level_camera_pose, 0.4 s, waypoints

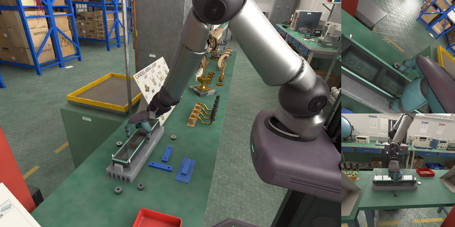R -106 488 655, -2 100 0, -95 -2 31, 51, tips 14 13 124, 23 78 125, 6 78 126, -10 42 56, -22 41 51. Base. Camera 1376, 2 49 87, 100 -4 0
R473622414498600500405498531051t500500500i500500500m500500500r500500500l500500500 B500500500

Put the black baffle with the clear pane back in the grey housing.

R474624414498600501405498531036t501523496i499488498m500489498r499500501l501499501
